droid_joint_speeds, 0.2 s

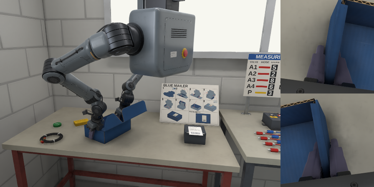R joints 70 28 -124 99 -33 -45 -35, 438 -126 33, 43 3 -90, 6 -100 -1, 14. L joints 67 24 -121 96 -44 -44 -20, 415 117 20, 35 2 -93, 8 -100 1, 14. Torso joints 573. Base. Camera -551 823 599, 62 -74 -26, -77 -64 0

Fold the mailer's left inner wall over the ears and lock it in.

[-0.07, 0.02, -0.09, -0.01, 0.19, -0.04, -0.11, 0.89, -0.01, 0.00, 0.00, 0.01, -0.01, -0.01, 0.01, 0.88, -0.002, 0.000, 0.000, 0.00]
